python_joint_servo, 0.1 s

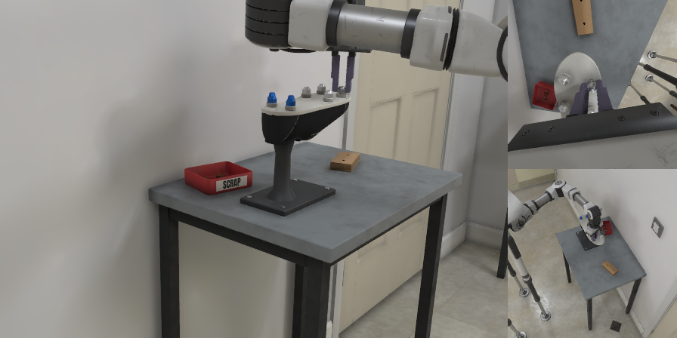R joints -2 94 78 106 83 100 163, 545 -372 213, 0 -1 -100, -100 -4 0, 16. Torso joints 613. Base. Camera 369 862 392, 27 -92 -28, -96 -29 3
arm.servo_j([-0.042, 1.638, 1.355, 1.847, 1.444, 1.749, 2.847])
arm.gripper.move(0.016)
torso.move(0.613)
base.move(0.000, 0.000, 0.000)

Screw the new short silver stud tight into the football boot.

arm.servo_j([-0.043, 1.641, 1.354, 1.847, 1.441, 1.750, 2.829])
arm.gripper.move(0.031)
